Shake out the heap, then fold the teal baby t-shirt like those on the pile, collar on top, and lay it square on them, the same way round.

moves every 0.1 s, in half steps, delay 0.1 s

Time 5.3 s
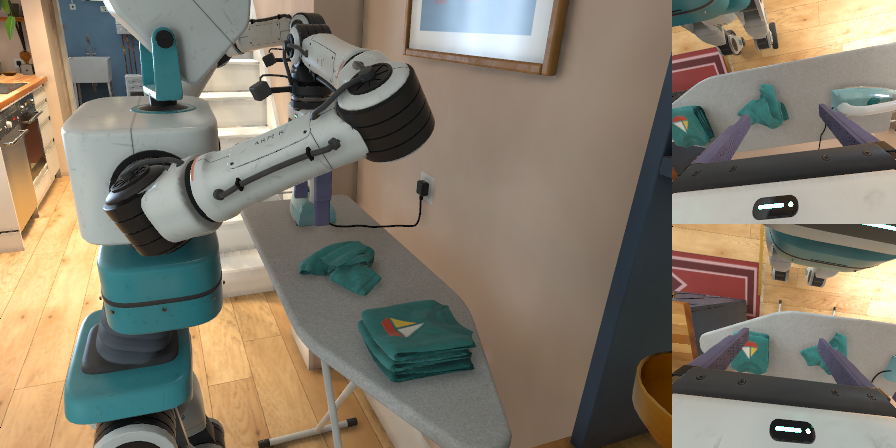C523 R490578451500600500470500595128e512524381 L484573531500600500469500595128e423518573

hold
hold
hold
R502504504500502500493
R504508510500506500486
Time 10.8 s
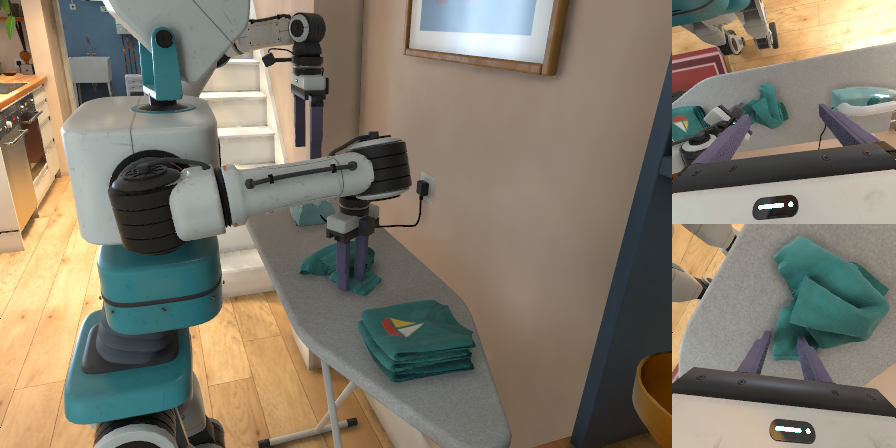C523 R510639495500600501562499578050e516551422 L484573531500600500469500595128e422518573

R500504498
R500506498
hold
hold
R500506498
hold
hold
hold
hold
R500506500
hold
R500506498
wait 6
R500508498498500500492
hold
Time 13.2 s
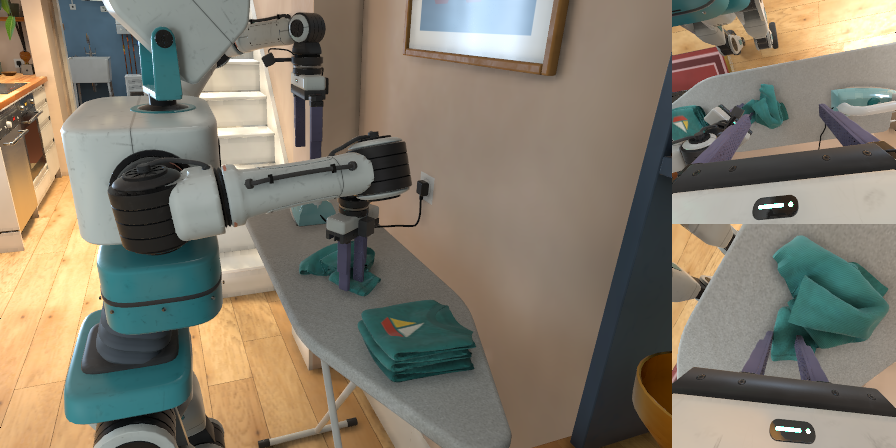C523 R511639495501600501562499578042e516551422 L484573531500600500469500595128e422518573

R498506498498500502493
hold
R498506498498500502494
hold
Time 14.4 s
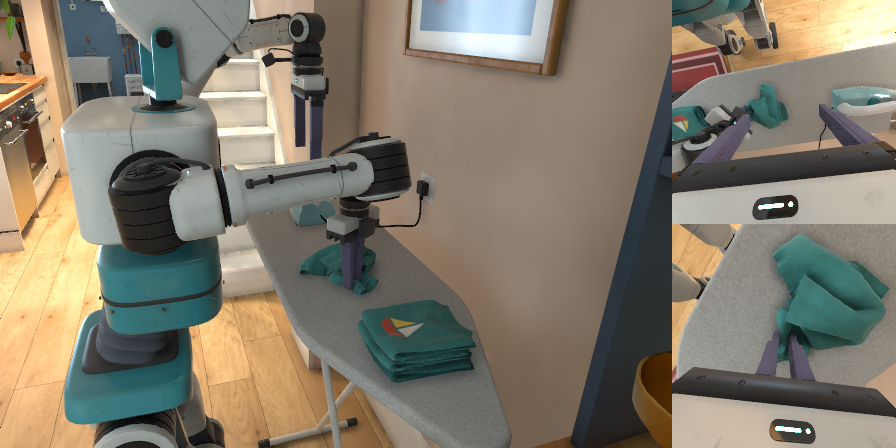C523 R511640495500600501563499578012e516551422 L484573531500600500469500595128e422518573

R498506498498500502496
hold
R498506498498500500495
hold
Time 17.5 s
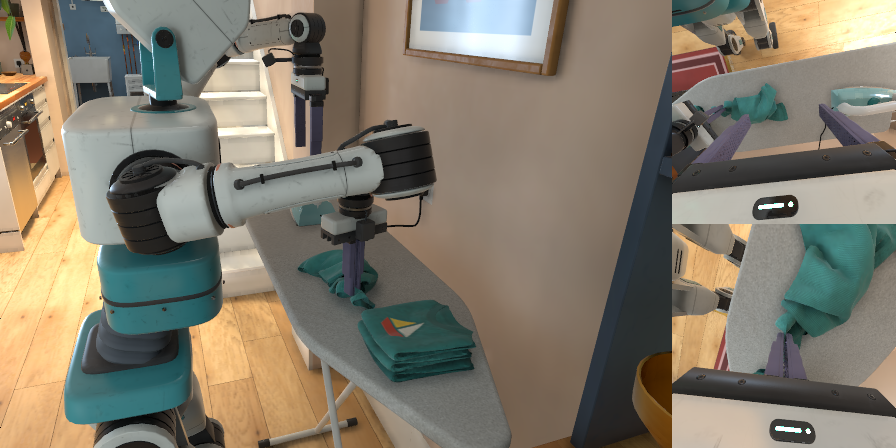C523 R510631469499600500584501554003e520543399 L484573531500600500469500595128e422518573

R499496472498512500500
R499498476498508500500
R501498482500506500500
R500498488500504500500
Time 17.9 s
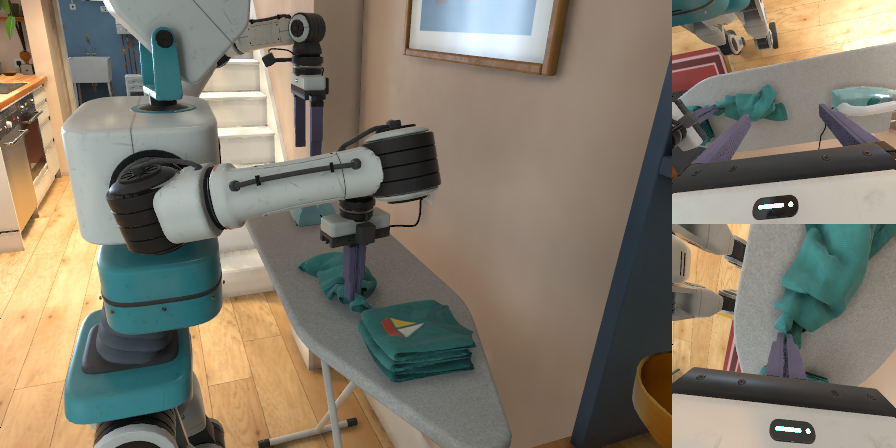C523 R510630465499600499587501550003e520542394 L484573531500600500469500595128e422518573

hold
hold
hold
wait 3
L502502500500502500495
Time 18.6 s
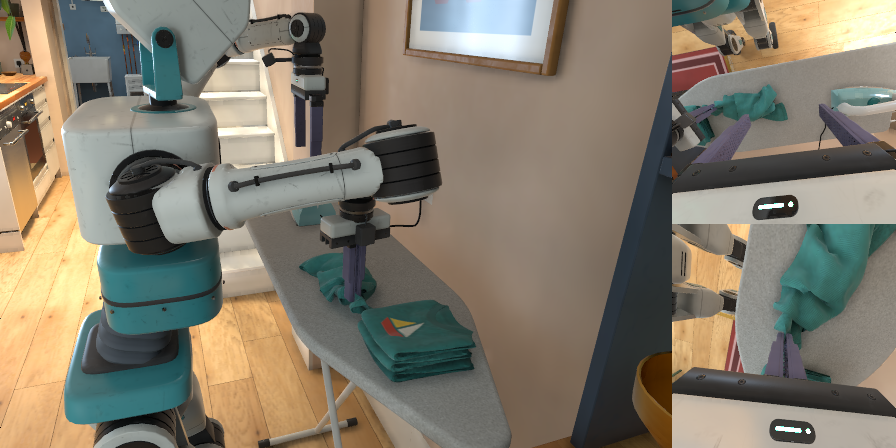C523 R510630464500600499587501549003e520542393 L484573531500600500469500595128e422518573

L502502500500504500491
L504504500500506500500
L508508500500510500486
L510512500500514500500
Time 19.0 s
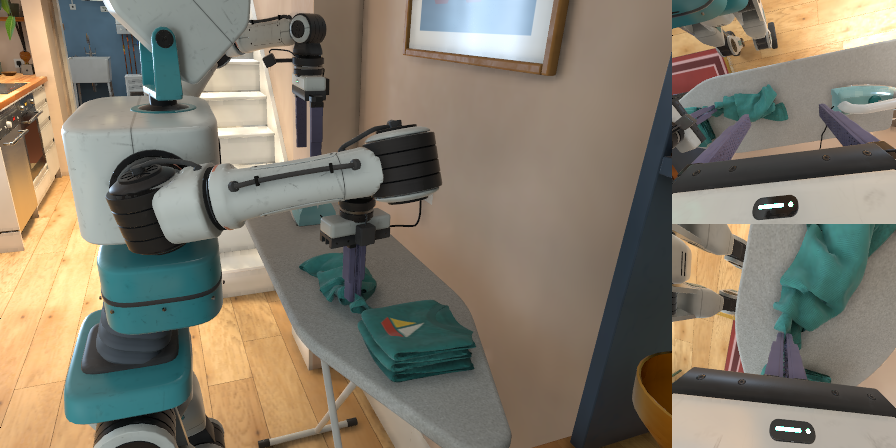C523 R510630464500600499587501549003e520542393 L485574531500600500473500596124e423519573

L512514500500518500496
L514516500500520500500
L516518499500522500495
L516520499500524500500
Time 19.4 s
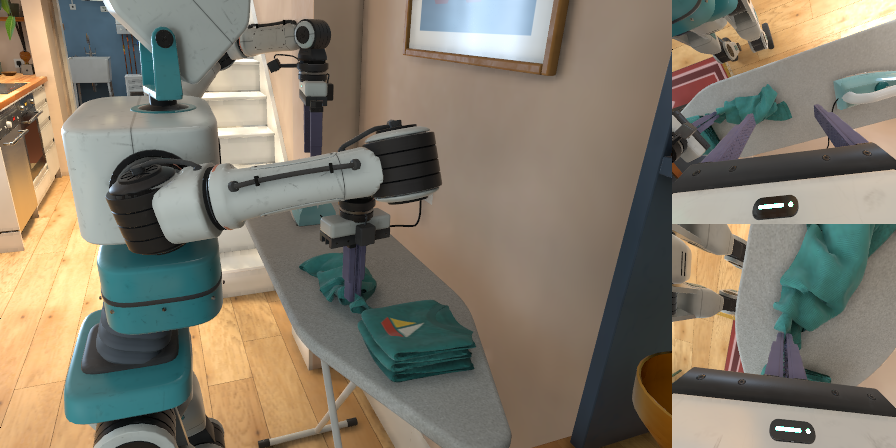C523 R510630464500600499587501549003e520542394 L487577531500600500487500599105e427520573

L518522499500526498495
L520524499500528498500
L520526497500530500496
L522526497500532500500e520504495
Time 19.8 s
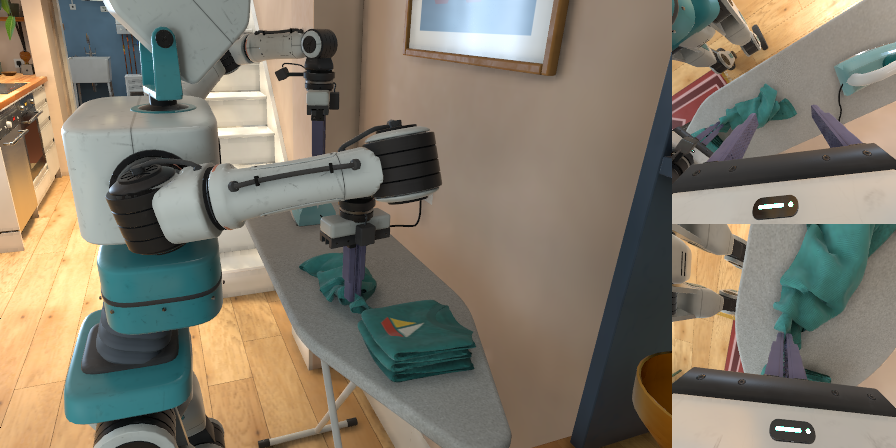C523 R510630464500600499587501549003e520542394 L491582531500600500508500600096e430523573

L522528499500534500495
L522530499500534500500
L524530499500534500496
L524532499500536498500
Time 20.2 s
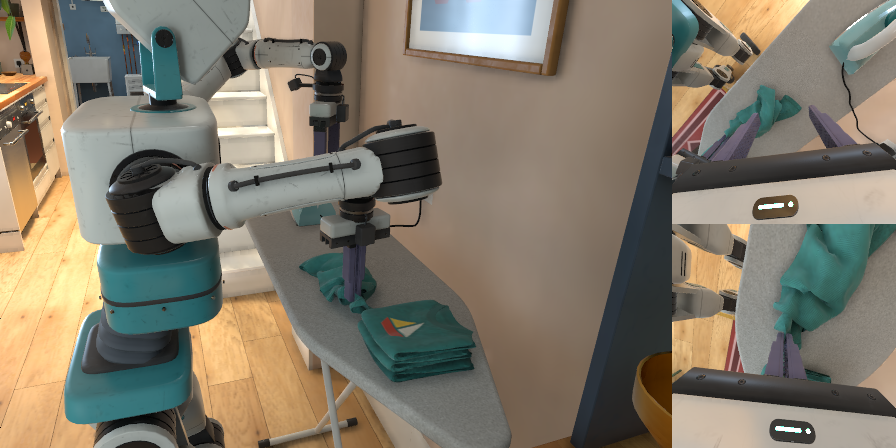C523 R510630464500600499587501549003e520542394 L496589531499600500533501594087e435525573

L524532499500536498495
L524532497500536500500
L524534497500536500496e522510493
L524534499500536498500
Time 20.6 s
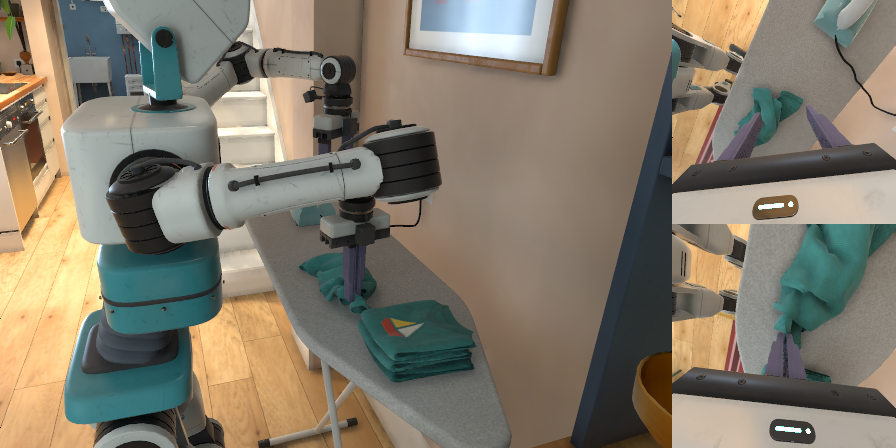C523 R510630464500600499587501549003e520542394 L502596530499600500558501581078e440528572

L522534499500534498495
L522534497500534500500
L522534497500534500496
L520534497500532500500
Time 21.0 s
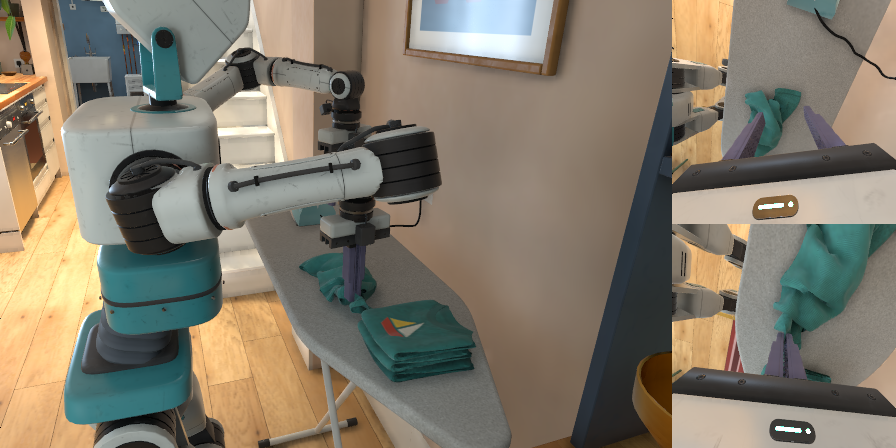C523 R510630464500600499587501549003e520542393 L507604530499600500578501563069e445532571

L520534499500530498495
L518534499500530498500
L516534499500528498495
L514532498500524500500e514508494
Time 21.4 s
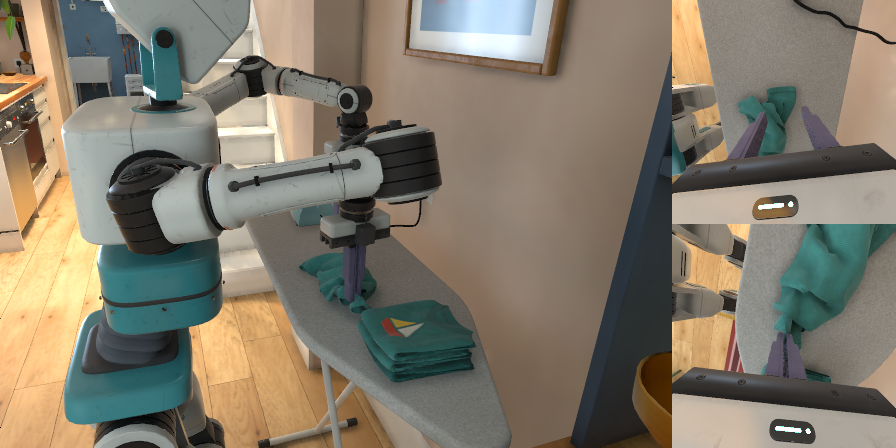C523 R510630464500600499587501549003e520542393 L511611530500600500590500543059e448537570

L514530498502522500496
L512530498502520500500
L508530498500518498497
L506532500500516498500
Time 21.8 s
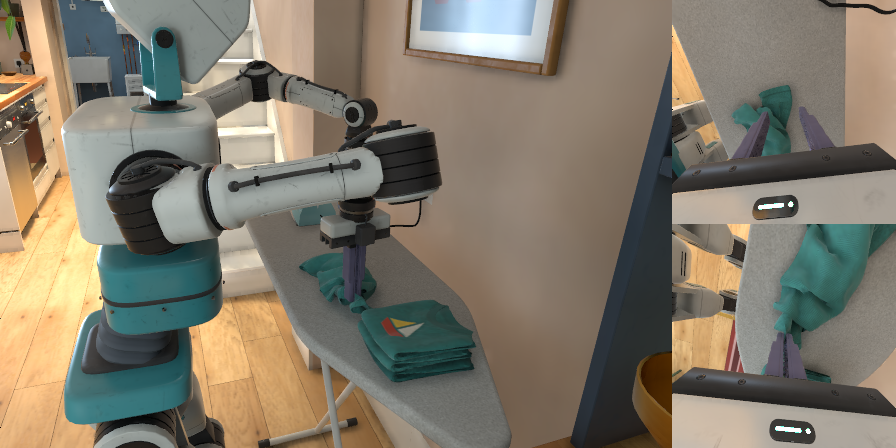C523 R510630464500600499587501549003e520542393 L514618529500600500596500527052e451539569

L506534500500514500500
L508536498500514500500
L506538498500514500495
L506538498500514500500
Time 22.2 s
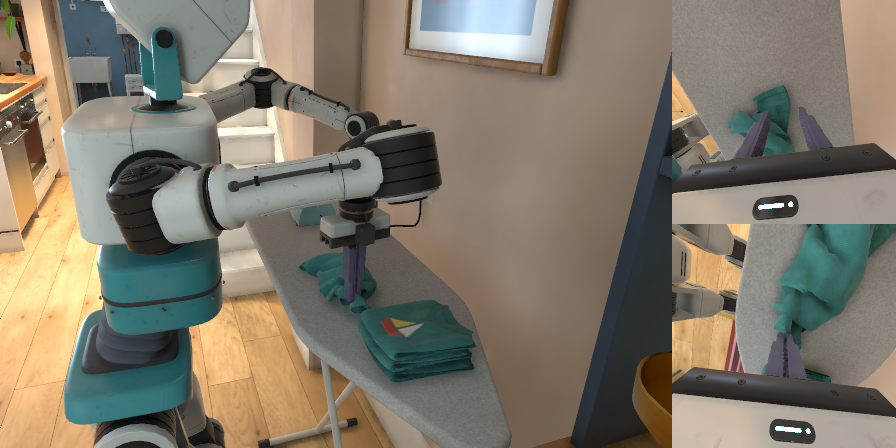C523 R510630464500600499587501549003e520542393 L515626529500600500599500516047e454543568

L504538498500514500497
L504534500500512500500
L504528498500508500500e504508498
L502520498500506498500e506502496
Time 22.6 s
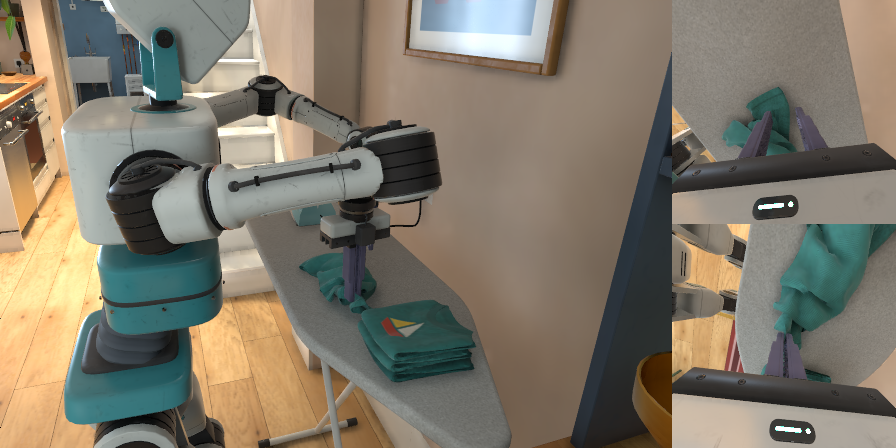C523 R510630464500600499587501549003e520542393 L516634528500600500600500506044e456547567

L502512500
L500506500500502500500
L500502502500500500497
L500500500
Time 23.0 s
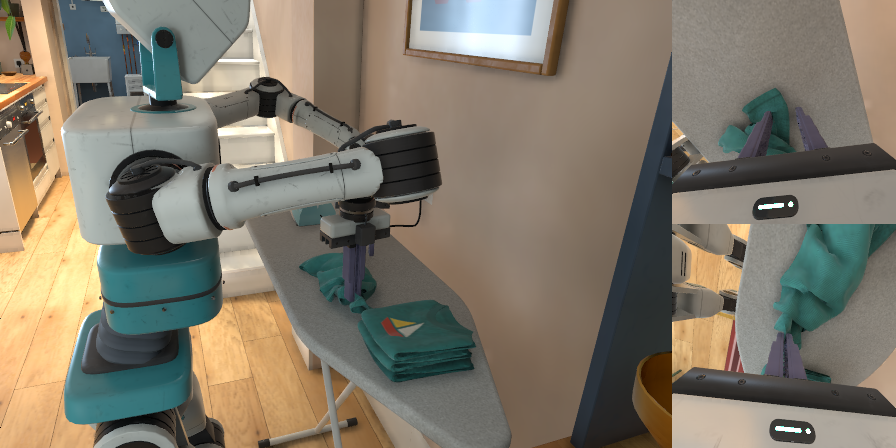C523 R510630464500600499587501549003e520542393 L516636528500600500600500504044e456547567

hold
hold
hold
L500502500
L500506500
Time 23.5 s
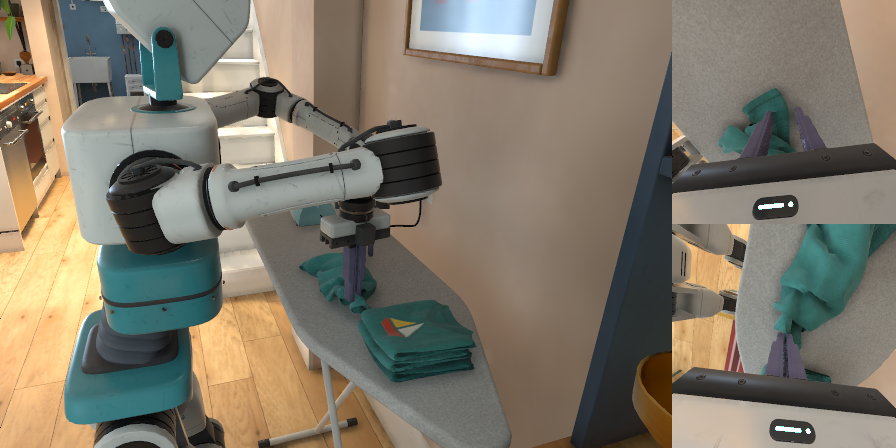C523 R510630464500600499587501549003e520542393 L516636528500600500600500504041e456547567

L500510500
L500510500
L500510500
L500510500
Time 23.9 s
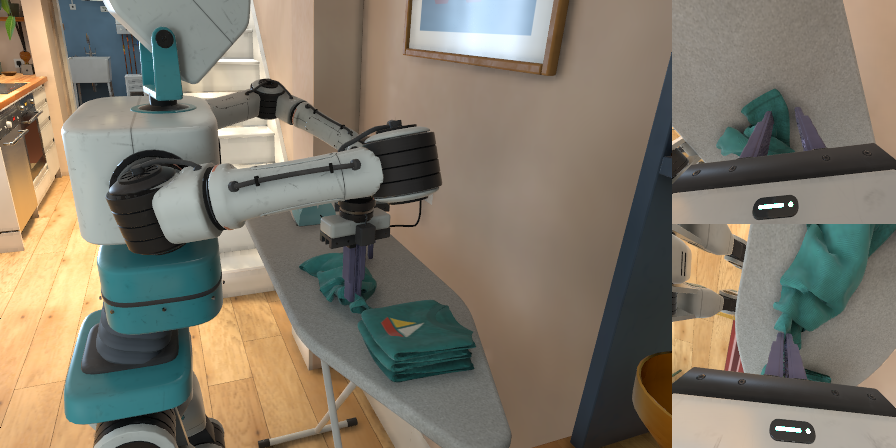C523 R510630464500600499587501549003e520542393 L516639528500600500600500504041e456548567

L500510500
L500510500500500502500
L500508500
hold
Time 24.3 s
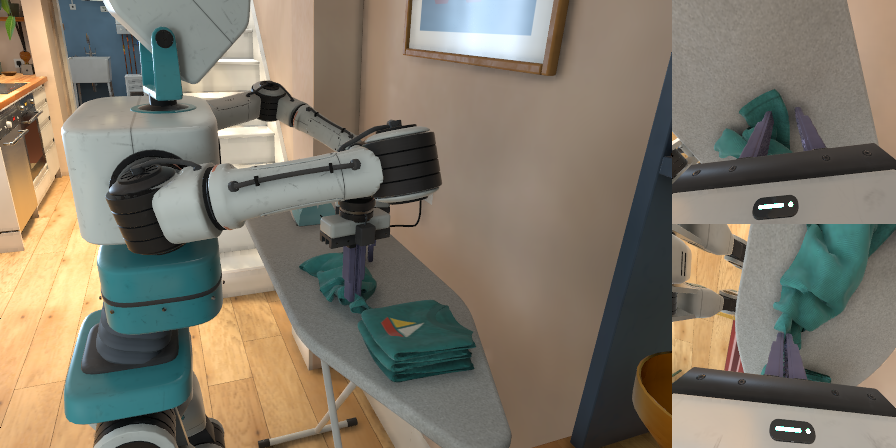C523 R510630464500600499587501549003e520542393 L516640528499600500600501504041e457549567

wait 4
L500504502
hold
hold
hold
L498506500
hold
L500504502
hold
L500504500500500500496
hold
hold
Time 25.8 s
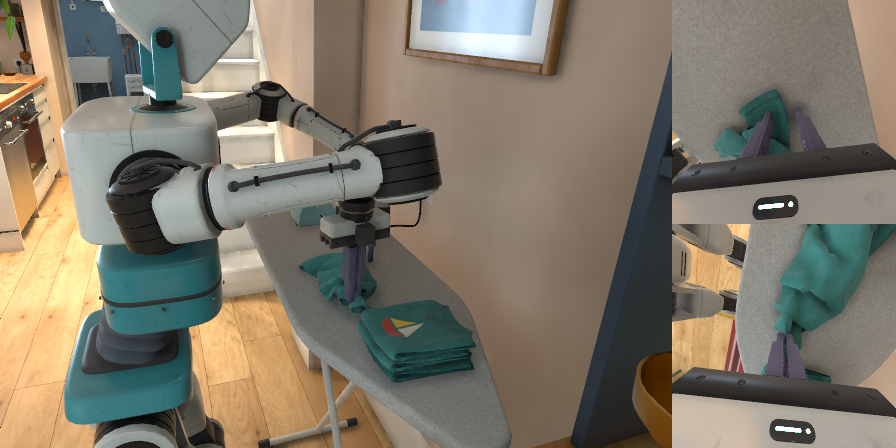C523 R510630464500600499587501549003e520542393 L516640528499600500600501504041e457550567

hold
L500506502500500498494
hold
L502504502
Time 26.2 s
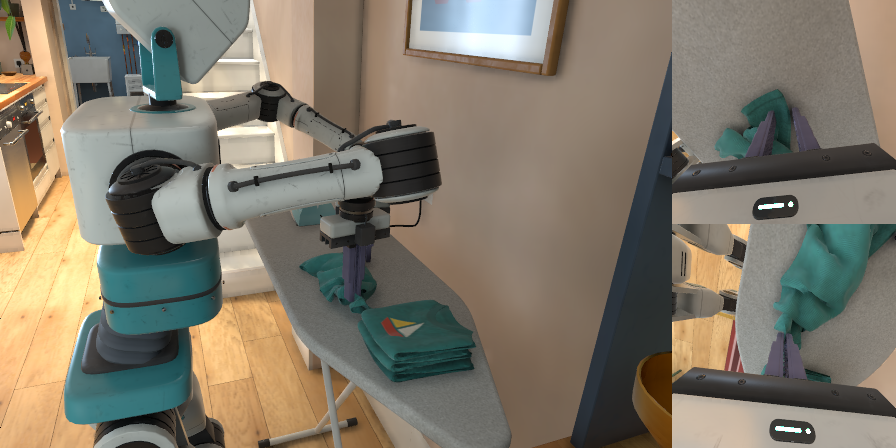C523 R510630464500600499587501549003e520542393 L516640528499600500600501504031e457550567

hold
L500504500500500500495
L500506500
hold
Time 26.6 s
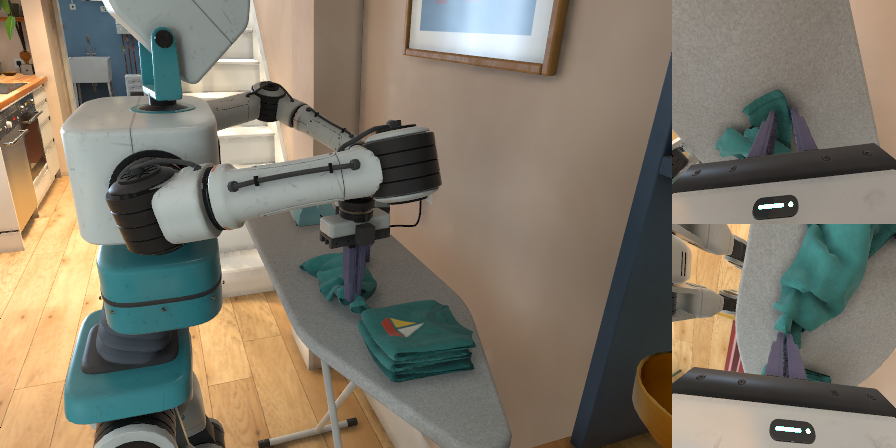C523 R510630464500600499587501549003e520542393 L516640528499600499600501504027e457550567

L502504500500500498497
L502504500500500498490
L502506502
L502506502502500498504
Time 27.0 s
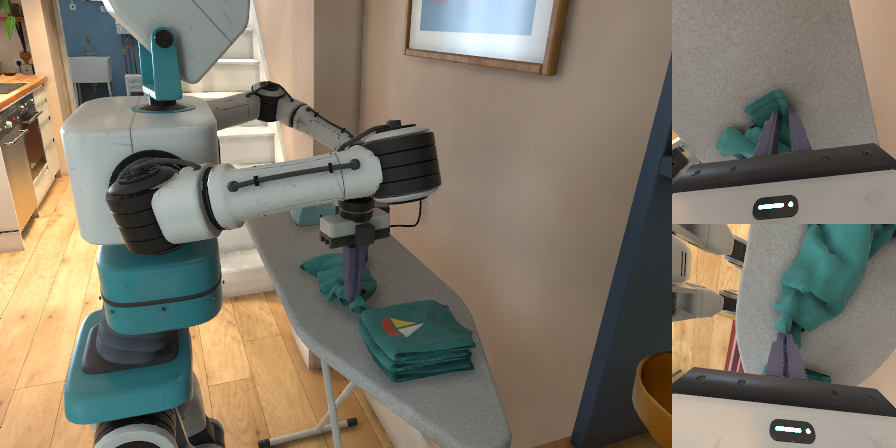C523 R510630464500600499587501549003e520542393 L516640528499600499600501504017e457550567

hold
L502504502500500500497
hold
L500504500500500500495
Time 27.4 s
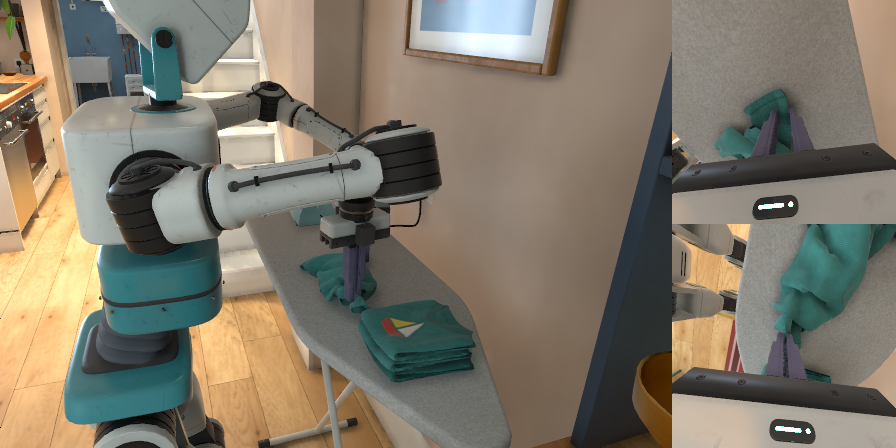C523 R510630464500600499587501549003e520542393 L516640528499600499600501504021e457550567

L500506500
hold
hold
L500506500500500500494
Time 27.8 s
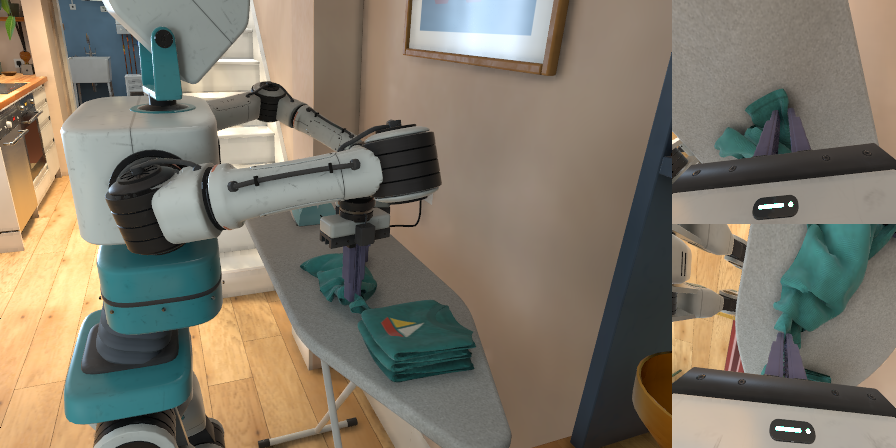C523 R510630464500600499587501549003e520542393 L516640528499600500600501504016e457550567

hold
L500506500500500498494
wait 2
L500506502
L500506502502500500497
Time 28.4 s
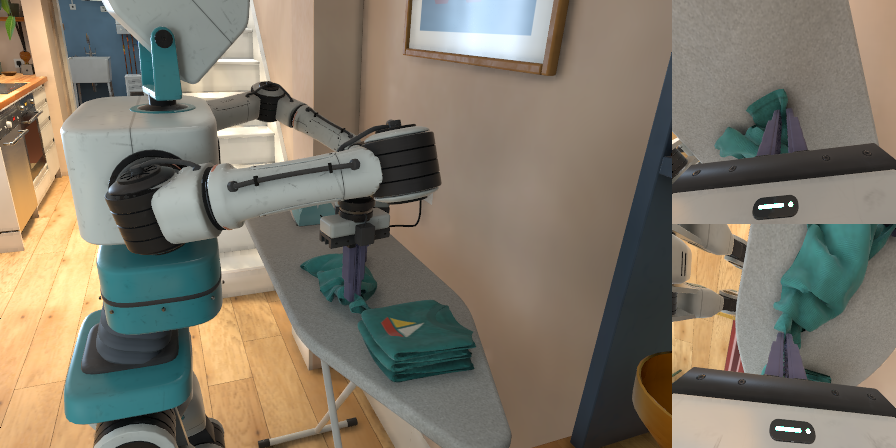C523 R510630464500600499587501549003e520542393 L516640528500600499600500504011e456550567

L500506502502500500497
hold
L500506502500500500497
hold
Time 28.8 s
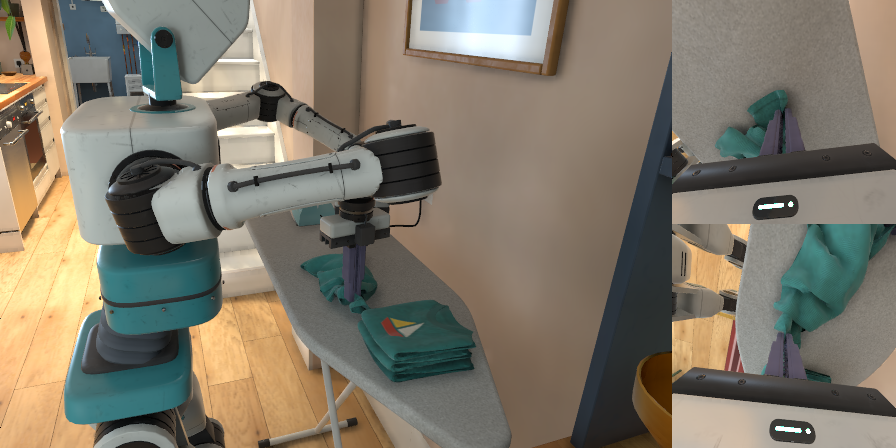C523 R510630464500600499587501549003e520542393 L516640528499600500600501504006e457550567

hold
L502508500500500500495
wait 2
L502506502
hold
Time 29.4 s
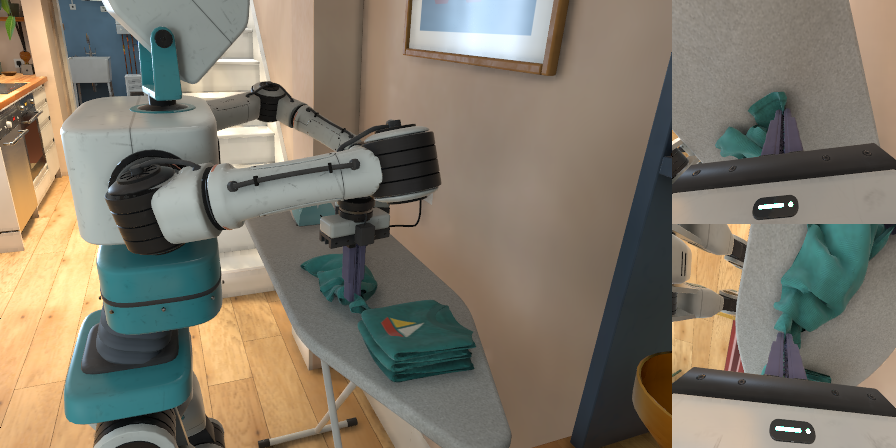C523 R510630464500600499587501549003e520542394 L516640528499600500600501504003e457550567

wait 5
R504498502500502500500 L502502502500500498500
R504492502502502498500 L500496502
R506484504502502498500 L498484502502498496500
R508478504502502498500 L496470502502496496500
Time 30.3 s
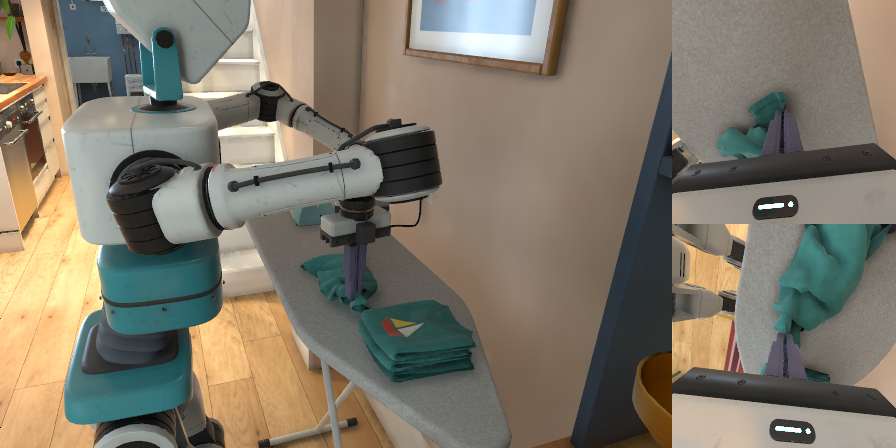C523 R511628465501600500588499548003e520541393 L516639529501600500600499505003e456549568

R510472504502504496500 L494462502502494496500
R512468506502504496500e494476498 L494456504502494496500
R514462508502504494500 L494450504502494496500
R514460510502504494500 L492446504500492494500
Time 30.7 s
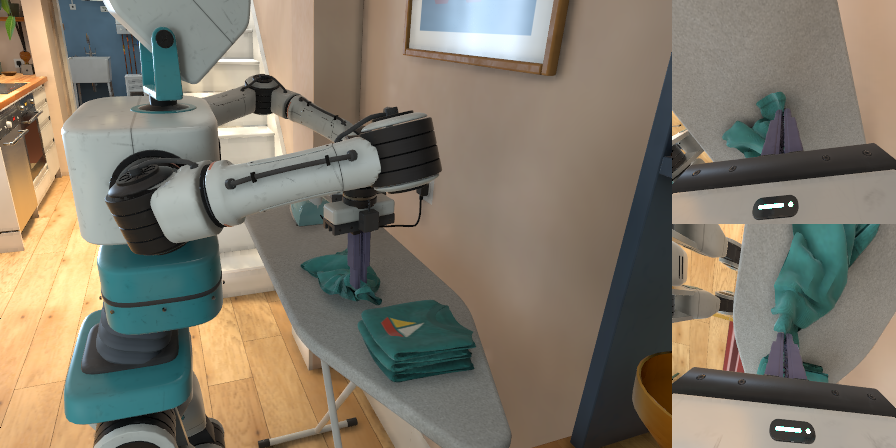C523 R514620466505600502589495546003e518536392 L515628529505600502599495510003e452544570

R516458507502506494500 L492444504502492494500
R516456507502506494500 L494442504502492494500e480468505
R516454507504504494500 L494442504502492494500
R514454508504504494500 L492444504502494494500
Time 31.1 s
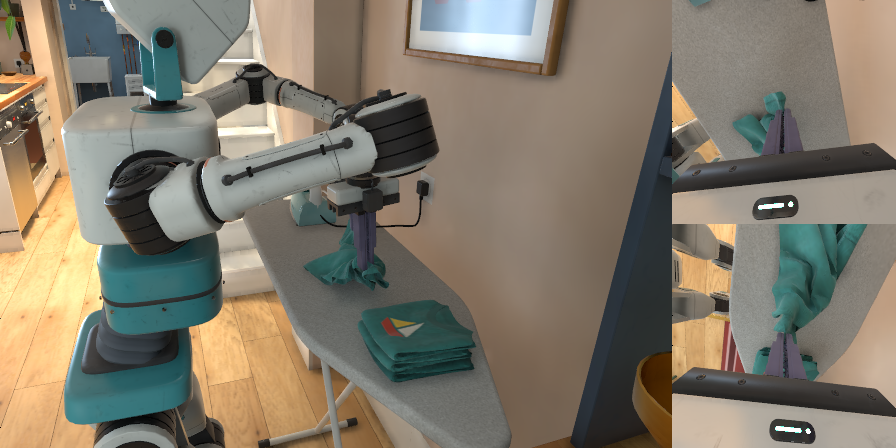C523 R517611468509600503590491543003e517531392 L513616530510599503598490516003e447538572

R514456508504504492500 L494446502502494494500
R514458508502504492500 L496448504502494494500
R514458506502504492500 L498450502502496492500
R512456506504502492500 L498450504502496492500
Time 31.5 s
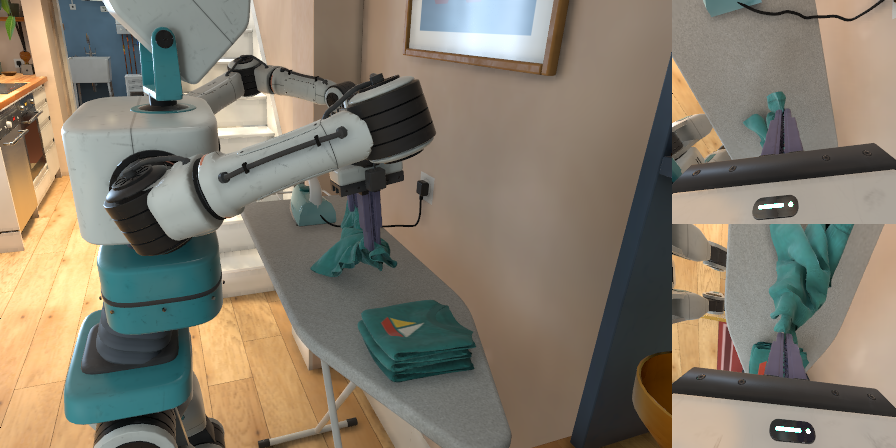C523 R520602469514599505590485540003e515527391 L512605531515599505597484519003e442534573

R512454504504502492500 L498446504502496490500e480474501
R512450504504504490500 L496444502504494490500
R512446506506504488500 L498442502504494488500
R514442508506502488500e482468493 L498440504504496488500
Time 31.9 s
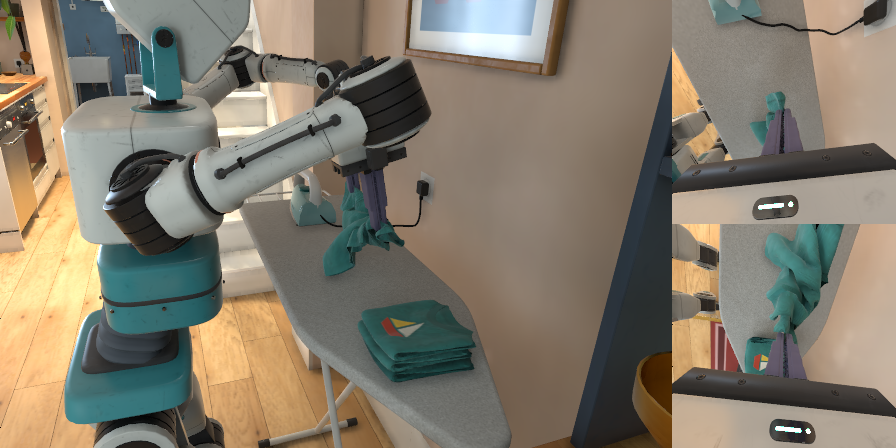C523 R523590470522597508590477537003e513522390 L512592532523597508594476522003e438529573

R514442506506502488500 L498438506504496486500
R514440506506504486500 L498436504504496486500
R514438506505504484500 L500436502504496486500
R514438506506502486500 L500438502504496486500e478478499
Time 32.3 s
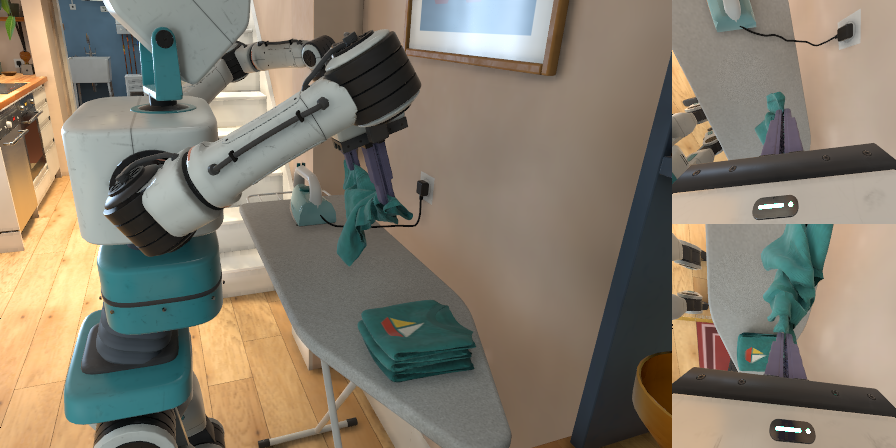C523 R526577471532594512588466534003e508515389 L511578532533594511591466524003e433526574

R514442506506502486500 L498438504504496486500e476478499
R512442506506502486500 L498440504504496486500e478482499
R512442506506502486500 L498444504504496486500e482486499
R512446504506502486500 L500446502504496486500e484486497
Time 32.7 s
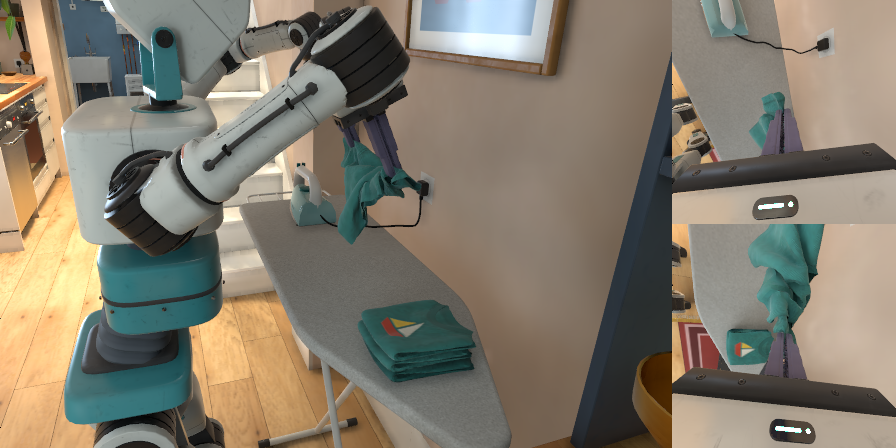C523 R529562473543589515583455531003e505510388 L511563533544589515585454526003e428521573

R512450504506502488500 L500448502504498486500e486486496
R510452504506502488500 L500452502504498488500e488488496
R508458504506502490500 L500458504502498490500e490490496
R508464504504502490500 L500462502502498490500
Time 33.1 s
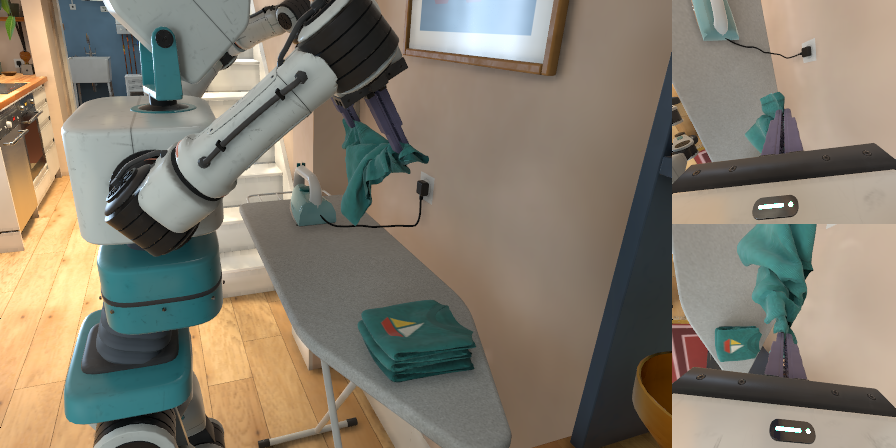C523 R531554473549585518580447528003e502507387 L511554534550585517581447526003e425519573

R508468504504502492500 L500468502502498490500
R506474502502502492500 L500476502502498494500
R504482500 L500482502502498496500
R502490500502500498500 L500490500
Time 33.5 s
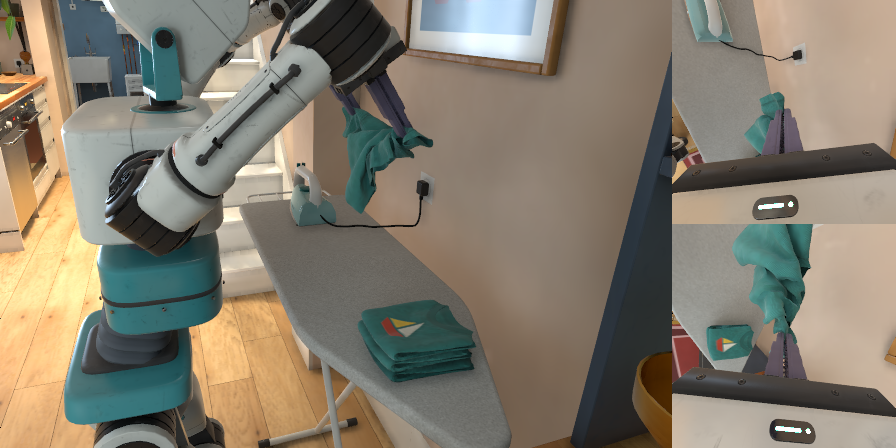C523 R532547474554582518578443527003e500505388 L511548534554582519577442527003e424517572

L500496500
L500498500500500498500
hold
hold
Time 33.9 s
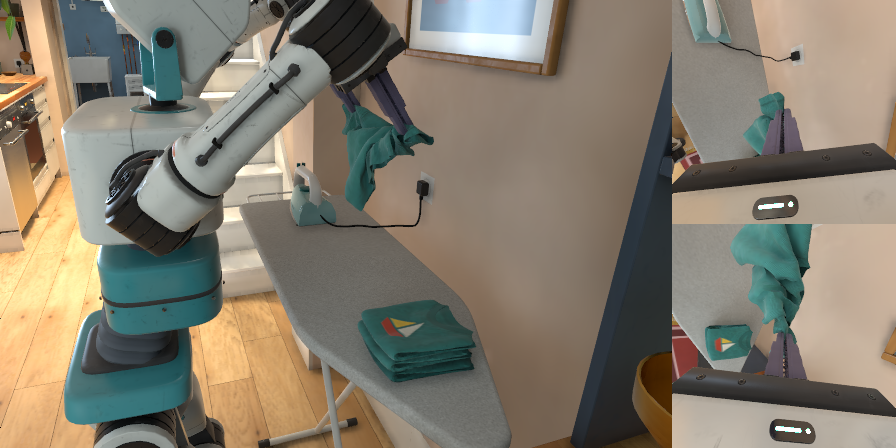C523 R532547474554582519578443526003e500505387 L511548534555581519577442527003e424517572

hold
hold
hold
hold
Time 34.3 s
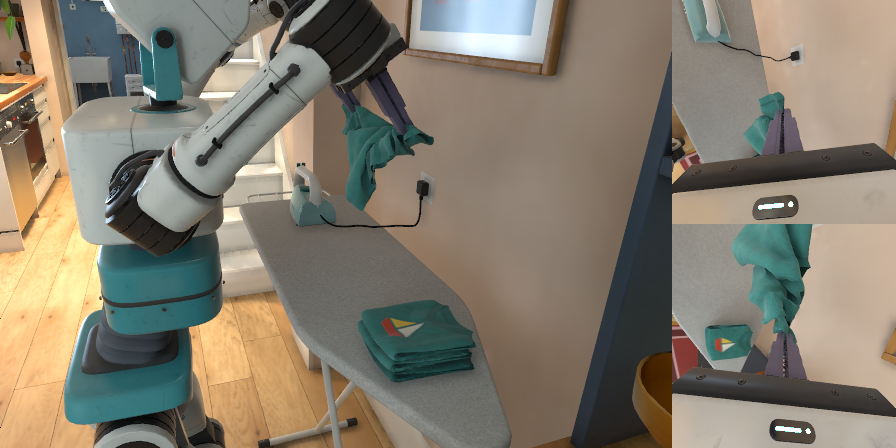C523 R532547474554582519578443526003e500505387 L511548534555581519577442527003e424517572

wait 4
R500500502502500500500 L500496498
R498504504 L502492498
R496508506506498502500 L502486496
R496510510510498504500 L502482494502500498500
R494512512512498506500 L504476492502500496500
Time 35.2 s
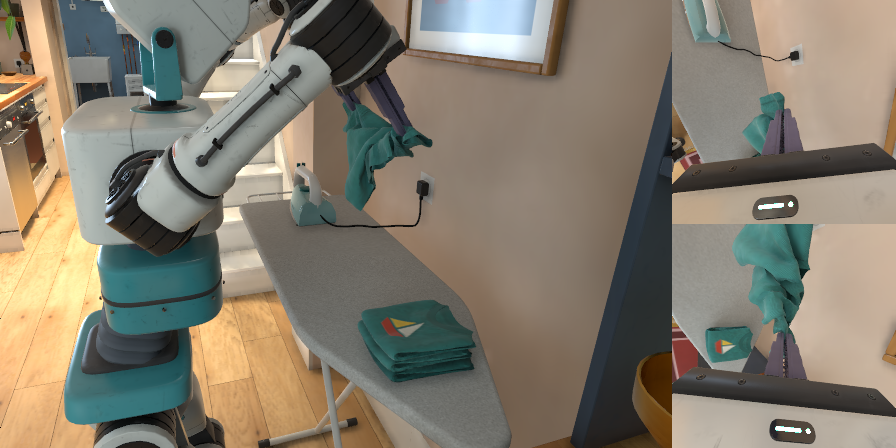C523 R532548475553582522578443525003e501506386 L511546534555581519577442527003e425516571

R492516512514496508500 L504472492502500494500
R492518514516496507500 L504468490
R493520516516496507500 L506464488502500496500
R493522516518496509500 L506464488502500494500e499478484
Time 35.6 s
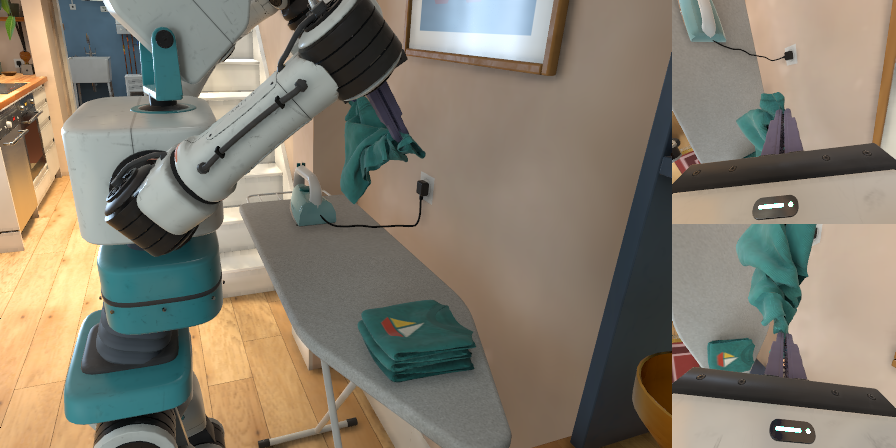C523 R530552478548582532581445521003e504510382 L512539531557579520575439526003e426513569

R493522516520496509500 L504464490502500494500
R492522514520496509500 L504464490502500494500
R492522514520496509500 L504466490
R494520512520496509500 L506468490502500496500
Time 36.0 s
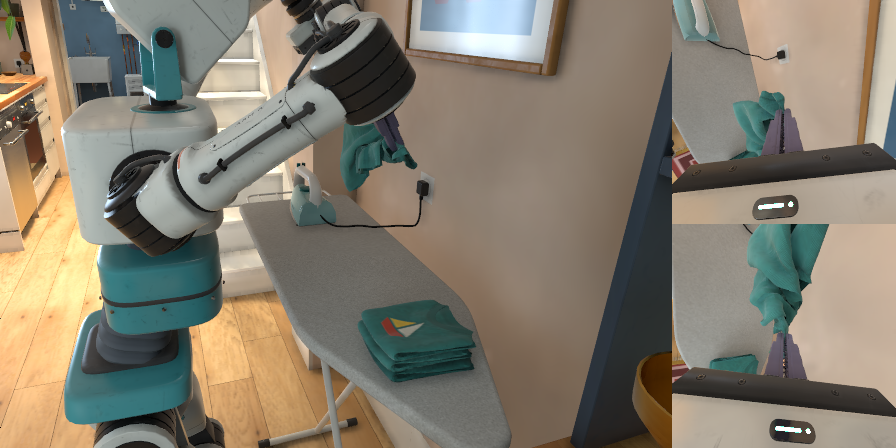C523 R528558482540578547584448515003e507517376 L513530529561577521572436525003e426509566

R496520510518496509500e507526472 L506470490502500496500
R496518508518496507500 L504474492502500496500
R498516504516498507517 L502478494502500496500
R498514500516498507500 L502484496
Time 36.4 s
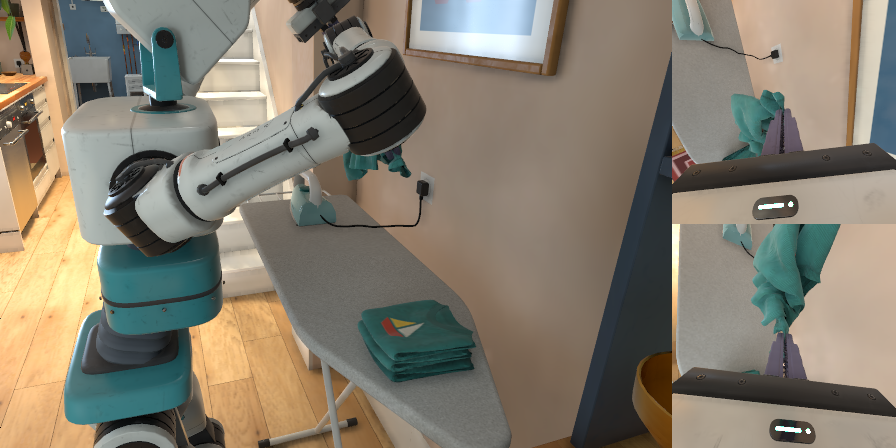C523 R527561484534574558587451511003e509523370 L514525527562575522571434524003e427507563

R498512498516498505537 L502490498
R500510496514498506500 L500496498500500498500
R498510496514498506540
R498510494514498506527
